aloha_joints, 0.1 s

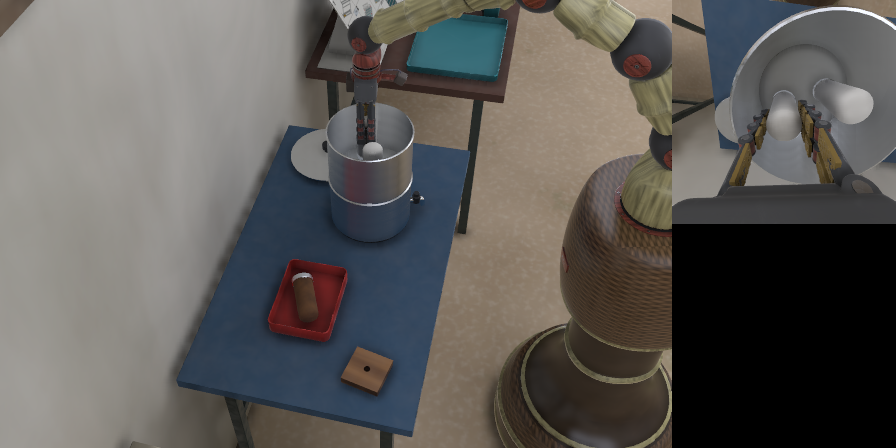R joints 25 34 21 71 0 54 -19, 660 -292 262, 0 0 -100, 10 100 0, 46. Torso joints 256. Camera 685 1137 1531, 3 -66 -75, -100 0 -4
[0.436, 0.599, 0.358, 1.236, 0.004, 0.948, -0.339, 0.35, 0.256]

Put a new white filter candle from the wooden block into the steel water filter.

[0.435, 0.598, 0.361, 1.236, 0.005, 0.946, 0.148, 0.26, 0.256]
